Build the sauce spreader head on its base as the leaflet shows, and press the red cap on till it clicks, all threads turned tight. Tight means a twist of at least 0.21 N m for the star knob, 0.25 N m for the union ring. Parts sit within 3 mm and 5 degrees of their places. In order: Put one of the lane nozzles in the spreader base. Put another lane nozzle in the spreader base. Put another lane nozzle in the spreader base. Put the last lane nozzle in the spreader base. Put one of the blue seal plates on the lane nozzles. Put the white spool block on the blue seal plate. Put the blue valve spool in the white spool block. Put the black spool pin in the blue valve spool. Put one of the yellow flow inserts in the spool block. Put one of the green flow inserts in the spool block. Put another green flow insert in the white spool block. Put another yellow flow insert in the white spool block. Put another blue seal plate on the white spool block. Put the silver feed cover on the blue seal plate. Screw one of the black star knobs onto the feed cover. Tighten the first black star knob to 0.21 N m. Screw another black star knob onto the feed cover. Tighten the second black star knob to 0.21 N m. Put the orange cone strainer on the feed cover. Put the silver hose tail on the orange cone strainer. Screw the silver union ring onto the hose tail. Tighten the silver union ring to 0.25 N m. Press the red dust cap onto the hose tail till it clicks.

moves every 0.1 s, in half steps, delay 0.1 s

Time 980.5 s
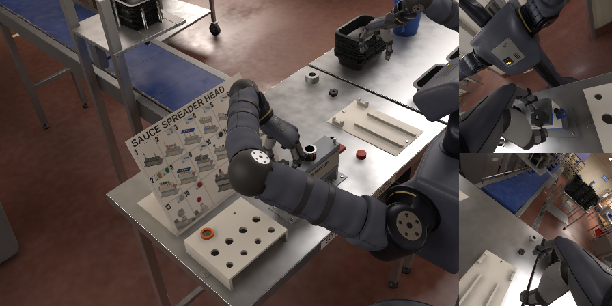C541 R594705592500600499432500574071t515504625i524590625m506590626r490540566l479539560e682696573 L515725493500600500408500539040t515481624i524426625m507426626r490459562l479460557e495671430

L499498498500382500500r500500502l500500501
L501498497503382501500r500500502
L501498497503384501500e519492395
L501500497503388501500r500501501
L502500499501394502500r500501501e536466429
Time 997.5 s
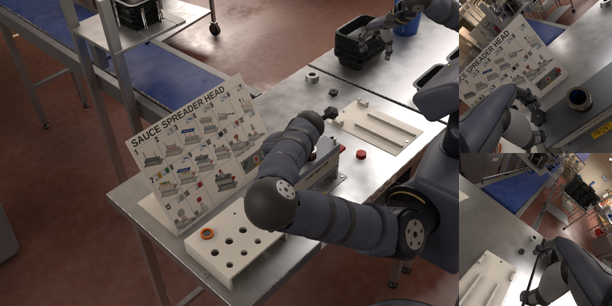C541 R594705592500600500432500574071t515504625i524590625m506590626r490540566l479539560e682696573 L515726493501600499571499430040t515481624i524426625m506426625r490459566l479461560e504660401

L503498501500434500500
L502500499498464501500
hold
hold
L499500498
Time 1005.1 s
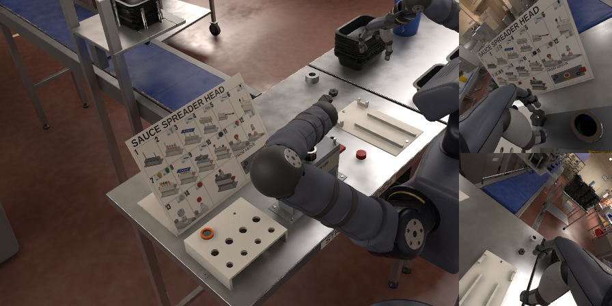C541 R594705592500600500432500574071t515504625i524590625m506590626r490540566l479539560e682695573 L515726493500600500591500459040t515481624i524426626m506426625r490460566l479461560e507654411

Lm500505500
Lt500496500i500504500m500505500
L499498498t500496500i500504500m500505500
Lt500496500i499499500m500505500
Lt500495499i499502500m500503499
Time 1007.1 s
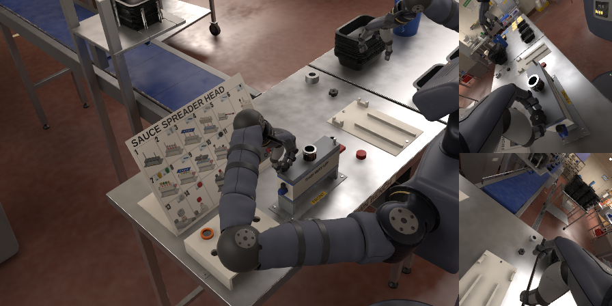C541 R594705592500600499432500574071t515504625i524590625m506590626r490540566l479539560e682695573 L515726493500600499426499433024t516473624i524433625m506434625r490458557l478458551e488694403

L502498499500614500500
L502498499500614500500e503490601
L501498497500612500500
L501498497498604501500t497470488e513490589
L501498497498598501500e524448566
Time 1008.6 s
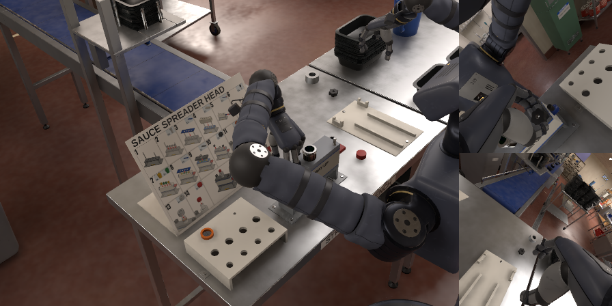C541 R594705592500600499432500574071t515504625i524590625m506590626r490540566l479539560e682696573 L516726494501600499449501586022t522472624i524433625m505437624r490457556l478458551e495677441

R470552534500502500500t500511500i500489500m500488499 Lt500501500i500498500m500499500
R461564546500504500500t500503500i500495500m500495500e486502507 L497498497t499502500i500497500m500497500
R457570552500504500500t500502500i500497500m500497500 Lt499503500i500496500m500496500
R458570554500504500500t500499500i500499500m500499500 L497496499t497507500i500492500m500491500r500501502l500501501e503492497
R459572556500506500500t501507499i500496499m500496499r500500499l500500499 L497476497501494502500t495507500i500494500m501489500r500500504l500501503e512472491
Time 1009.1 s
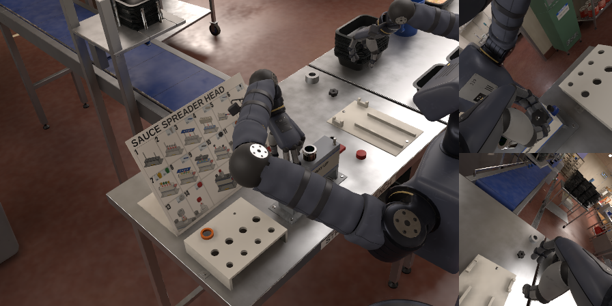C541 R587717601500600500434500575048t515514625i524577625m506577625r490540566l479539560e679697575 L515726493501600499450501586028t523476624i524431625m504434625r490457556l478458551e495676441

R459572556t500503500i500499500m500499500r500500501l501500500 L494456496501484502500t494505500m501493500r500501504l500501503e518456485
R460572553503504501500t500506500i500497500m500498500r500500499 L483450487500452500500t495502500m501497500r500503504l501501505e510464462
R461572550503504501500t500499500i500502500m500502500r500500501 L470454477500420500500m501500500r500503504l500500503e498480435
R460574547501504502500 L461462469500406500500r500501504l500500503e491492416
R464574541501504502500i500502500 L459468468502402499500t499500500r500499503e492494409
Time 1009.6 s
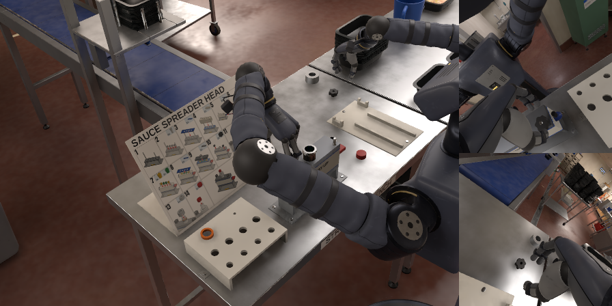C541 R576739617501600499437501578040t515520624i524574625m506575625r490540565l479539559e669699579 L512716491500600500424500565044t516483624i524424625m506424625r490460562l478460556e497669433

R477566530503504501500t500499500 L461472469502402499500r500500502e488512402
R490550519 L464474471500402500500r500500502l501500501e483534402
R496526508 L464478471500402500500e489538400
L464480471500402500500e500536400
L464480471500402500500l500501501e511528402
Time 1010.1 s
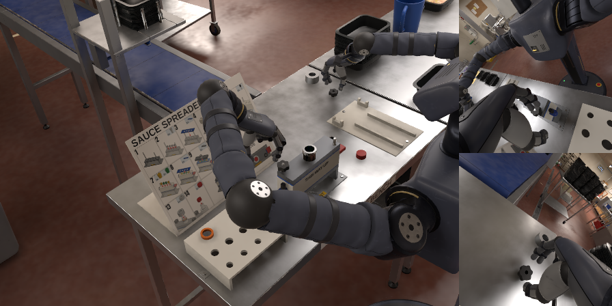C541 R570754624500600500439500579044t515517624i524576625m506577625r490540566l479539560e663702581 L501708483500600500402500479044t515483624i524424625m506424625r490460566l479460558e494673407

L464480471500402500500e521520407
R500500500 L464482471500402500500e527516411
L464484471500402500500
L464486471500402500500e520532433
L464488471500402500500
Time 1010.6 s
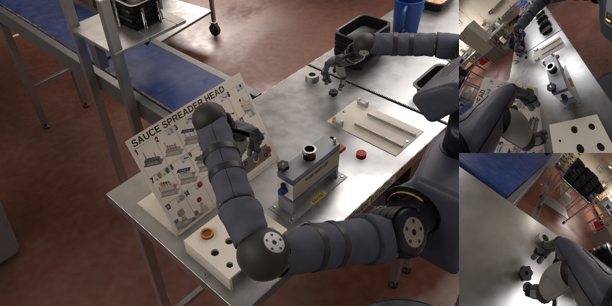C541 R570753624500600500439500579044t515517624i524576625m506577625r490540566l479539560e663702581 L491704475500600500457500410044t515483624i524424625m506424625r490460566l478461559e500679383

L463490473500400500500
L463492473500400500500e508522476
L464496473498402501500e502516489
L464502473498406501500e503498497
L471510479498424501500e499496503
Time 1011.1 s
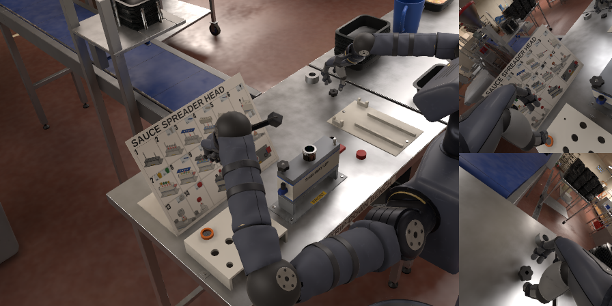C541 R570754624500600500439500579044t515517624i524576625m506577625r490540566l479539560e663702581 L481702467501600500546500411044t515483624i524424625m506424625r490460566l478461559e503686373

L480518486498444501500e494502507
L491516493498470501500
L497506497
hold
hold
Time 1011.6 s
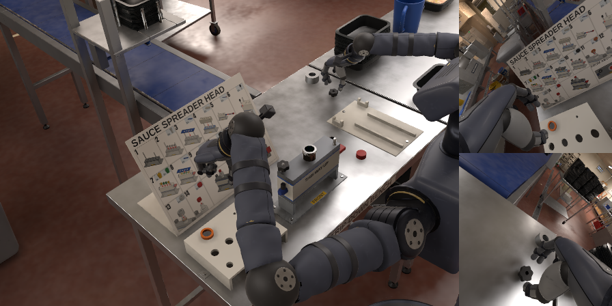C541 R570754624500600500439500579044t515517624i524576625m506577625r490540566l479539560e663702581 L476704464500600500579500439044t515483624i524424625m506424625r490460566l478461559e502686374

R500506500500502500500
R500516500
R500524500500502500500
R500528500
R500526500
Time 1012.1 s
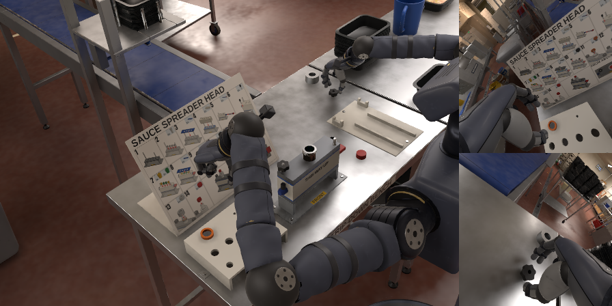C541 R570757624500600500440500580044t515517624i524576625m506577625r490540566l479539560e662703582 L476704464500600500579500439044t515483624i524424625m506424625r490460566l478461559e502686374

R500520500
R500510500
hold
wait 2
Rt500505500i500495500m500496500
hold
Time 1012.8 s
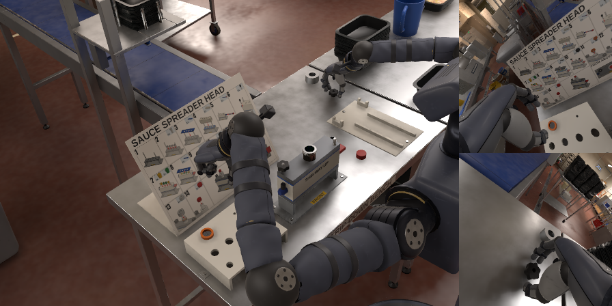C541 R570761624500600500440500580044t515517624i524576625m506577625r490540566l479539560e662704582 L476704464500600500579500438044t515483624i524424625m506424625r490460566l478461559e502686374

Rt500505500i500495500m500496500
Rt500504500i500496500m500496500
Rt500504500i500496500m500496500
Rt500504500i500496500m500496500
Rt500504500i500495500m500496500
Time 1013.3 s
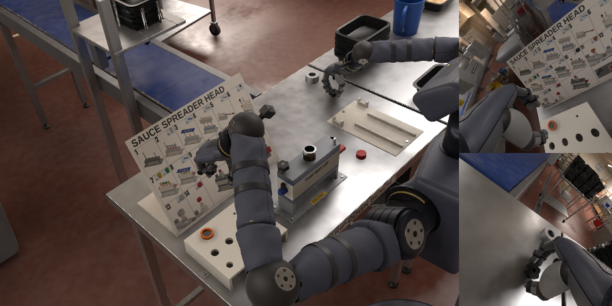C541 R570761624500600500440500580030t515524624i524569625m506570625r490540566l479539560e662704582 L476704464500600500579500438044t515483624i524424625m506424625r490460566l478461559e502686374

Rt500499500i500501500m500496500
Rt500505499i499498500m500499500r500500499
Rt501511498i499496499m500498499r500500497l500500498
Rt501514496i499494498m500497498l500500497
Rt501512497m500495498r500500497
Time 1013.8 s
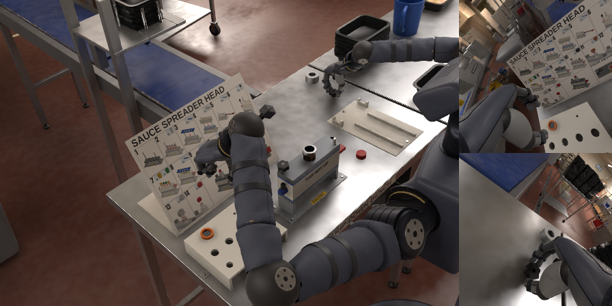C541 R570761624500600500440500580027t515525624i523568626m506568625r490540565l479539559e662704582 L476704464500600500579500438044t515483624i524424625m506424625r490460566l478461559e502686374

R500490494500498500500t501513497i499492498m500493498r500500497l501500497
R498470482500494500500r500500497
R494450460500486500500r500500497l501501498
R489442429500476500500t501514497r500500497l500500498
R486444409500468500500l500500498
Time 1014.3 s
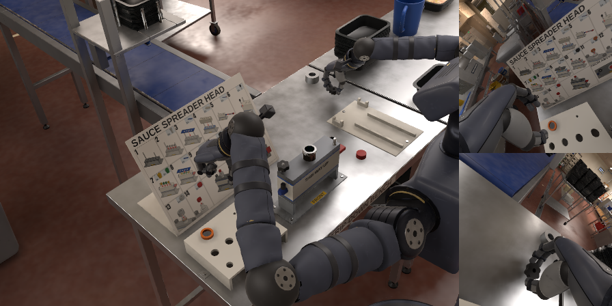C541 R569755620500600500436500577026t515526624i523567625m507568625r490540560l480539555e664703581 L476704464500600500579500438044t515483624i524424625m506424625r490460566l478461559e502686374

R486446403500464500500t501515496r500501498l500500498e511478494
R485450401497464499500
R484454399497464499500
R484456397500464500500r499501499l500501499
R483456395500464500500
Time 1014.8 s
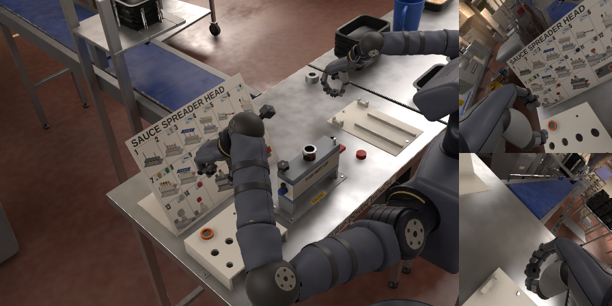C541 R565741594500600500415500553026t515527624i523567625m507568625r490541558l479539552e667699580 L476704464500600500579500438044t515483624i524424625m506424625r490460566l478461559e502686374

R483458395497462499500
R484460397497462499500m499493497r500501499l500501499
R484460397498462501500e475474501
R483460395498464501500e470468500
R485462395500464500500
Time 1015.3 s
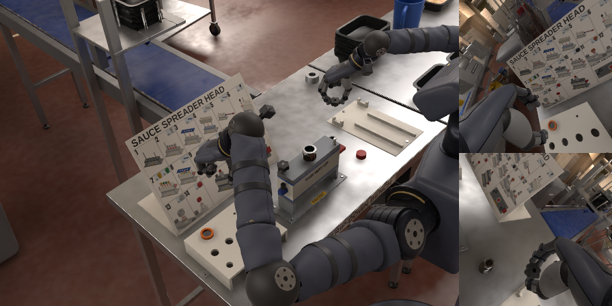C541 R561730566500600500402500522026t515527624i523567625m506568625r490542556l478541551e662694580 L476704464500600500579500438044t515483624i524424625m506424625r490460566l478461559e502686374

R485464395500462500500
R483466395497462499500
R482470394497462499500
R482472394498462501500e440468494
R482474394500462500500
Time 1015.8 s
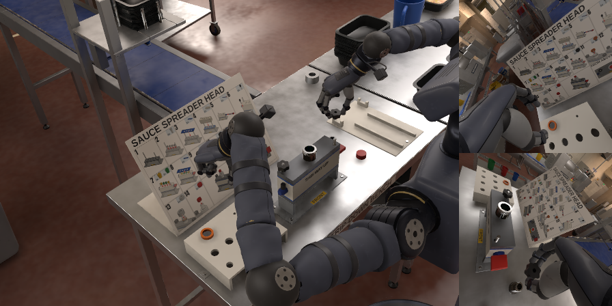C541 R557721538500600500401500487026t515527624i523567625m506568625r490542556l478541551e649686580 L476704464500600500579500439044t515483624i524424625m506424625r490460566l478461559e502686374

R485484407500468500500
R490500431498476501500
R495506457498484501500
R497506480498492501500
R500502494
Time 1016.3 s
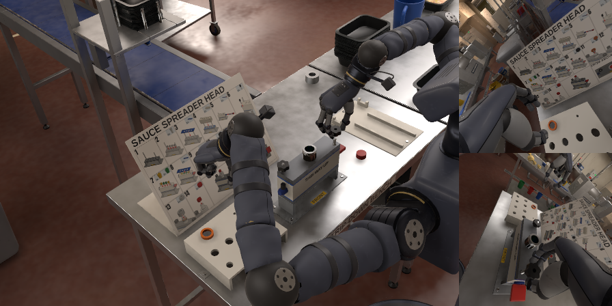C541 R553718516500600500408500461026t515527624i523567625m506568625r490542556l478541551e635681578 L476704464500600500579500439044t515483624i524424625m506424625r490460566l478461559e502686374

hold
hold
R500500500
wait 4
R501502502
hold
hold
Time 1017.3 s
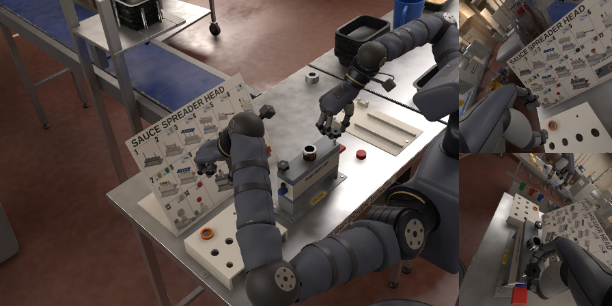C541 R553718515500600500408500460026t515527624i523567625m506568625r490542556l478541551e635681578 L476704464500600500579500439044t515483624i524424625m506424625r490460566l478461559e502686374

hold
R499502498499500498500
R499506498
hold
R500504500
R500504500
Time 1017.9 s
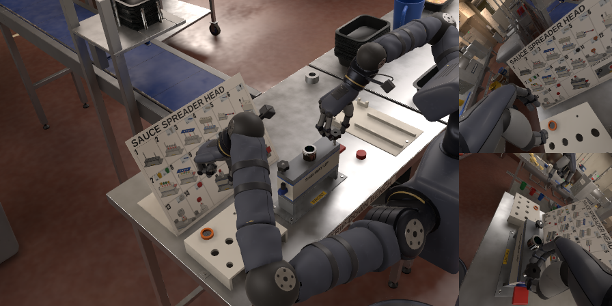C541 R553719515501600499408501460026t515527624i523567625m506568625r490542556l478541551e634682578 L476704464500600500579500439044t515483624i524424625m506424625r490460566l478461559e502686374

R500506500
R500508500
R500510500
R502510499
R502510499
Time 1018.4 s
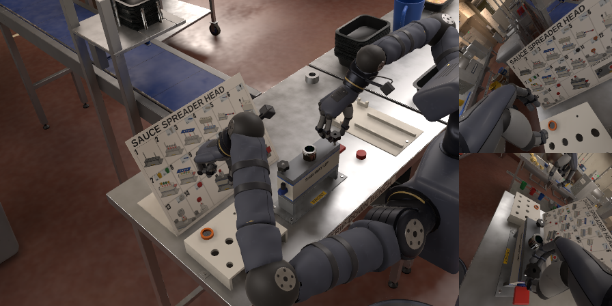C541 R553721515501600499408501460026t515527624i523567625m506568625r490542556l478541551e634683579 L476704464500600500579500438044t515483624i524424625m506424625r490460566l478461559e502686374

R500510500
R500510500
R500510500e502496499
R502508499e502498499
Re502498499
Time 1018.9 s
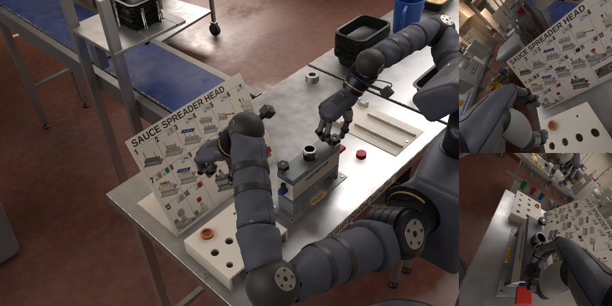C541 R553724515501600499408501461026t515527624i523567625m506568625r490542556l478541551e634683579 L476704464500600500579500438044t515483624i524424625m506424625r490460566l478461559e502686374

R502502499
hold
hold
R502502499499526498500t503521493i499489497m500490497r500501500
R502502499501554497500t503525491i499487496m500488496
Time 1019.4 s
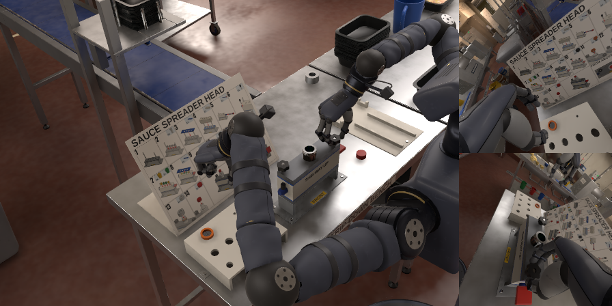C541 R553724515501600499407500463026t515527624i523567625m506568624r490542556l478541551e634683579 L476704464500600500579500439044t515483624i524424625m506424625r490460566l478461559e502686374

R502502499502576499500t503525492l500501500
R502502499500590500500m500487496
R502502499500602500500e450420446
R502502499500612500500
R502502499502616499500e422418416
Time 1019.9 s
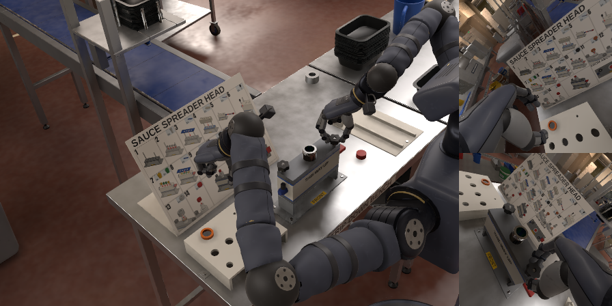C541 R553724515501600498405501530025t514528624i524567625m507568625r490543556l478542551e628668571 L476704464500600500579500439044t515483624i524424625m506424625r490460566l478461559e502686374

R503502501501618497500
R504502501501618497500e422446409
R504502501501618497500
R504502501501618497500e438474423
R506502500499616498500e455470417
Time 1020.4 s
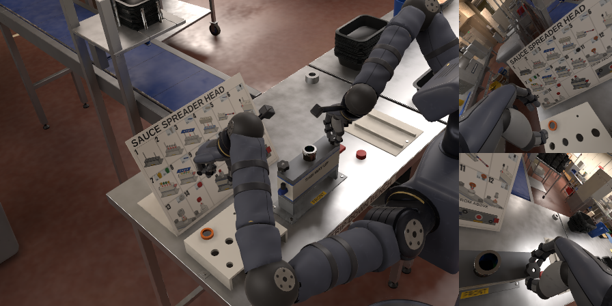C541 R553724515499600499492501600025t516528624i525567625m507568625r490543556l478542551e609652549 L476704463500600500579500439044t515483624i524424625m506424625r490460566l478461559e502686374

R506502500499616498500e469464409
R506502498500618500500
R506502498500604500500e478490444
R506502498499582498500e492476424
R506500498499552498500e499474428
